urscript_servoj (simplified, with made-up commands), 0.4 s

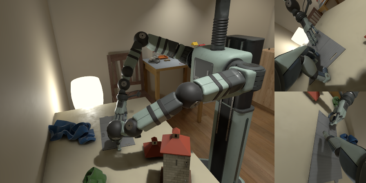R joints 118 26 29 100 11 -8 -69, 516 -139 3, -8 -10 -99, 60 79 -13, 26, tips 46 87 62, 23 122 80, 4 129 86, -15 122 82. L joints 93 8 30 43 -25 -57 -80, 591 44 2, -1 -14 -99, 11 98 -14, 29, tips 13 -10 91, 13 -68 91, 5 -36 62, -9 -34 56. Torso joints 665. Base. Camera 721 756 568, -29 -87 -40, -94 33 -5
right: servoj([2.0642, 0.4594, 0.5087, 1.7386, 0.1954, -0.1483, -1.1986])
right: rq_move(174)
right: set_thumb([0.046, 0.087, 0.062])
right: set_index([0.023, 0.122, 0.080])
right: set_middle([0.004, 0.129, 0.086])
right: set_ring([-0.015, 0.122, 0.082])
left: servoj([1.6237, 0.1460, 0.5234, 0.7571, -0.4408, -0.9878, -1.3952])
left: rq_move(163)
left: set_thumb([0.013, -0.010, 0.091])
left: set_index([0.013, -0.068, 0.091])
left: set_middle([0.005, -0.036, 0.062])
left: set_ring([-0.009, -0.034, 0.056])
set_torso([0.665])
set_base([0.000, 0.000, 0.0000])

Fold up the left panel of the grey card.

right: servoj([2.0559, 0.4359, 0.5062, 1.7191, 0.2205, -0.1727, -1.1834])
right: rq_move(223)
right: set_thumb([0.047, 0.087, 0.062])
right: set_middle([0.003, 0.120, 0.094])
left: servoj([1.6722, 0.1454, 0.5227, 0.8046, -0.4421, -0.9812, -1.3703])
left: rq_move(169)
left: set_thumb([0.013, -0.012, 0.090])
left: set_index([0.013, -0.068, 0.092])
left: set_middle([0.005, -0.037, 0.062])
set_base([0.000, 0.000, -0.0001])
